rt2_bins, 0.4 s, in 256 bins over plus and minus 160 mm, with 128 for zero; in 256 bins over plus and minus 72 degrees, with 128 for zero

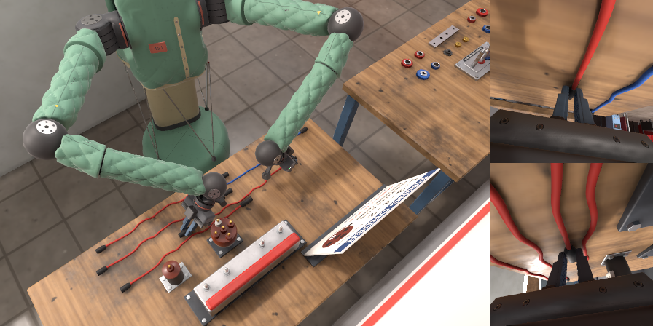R 836 -177 20, 19 -60 -77, 95 30 0, 17. L 719 288 17, -15 61 -78, -97 -24 0, 11. Base. Camera 1352 -178 1242, -48 20 -85, 39 92 0

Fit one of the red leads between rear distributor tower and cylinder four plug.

0 130 128 135 135 131 128 255 129 128 134 121 126 128 255 128 128 128
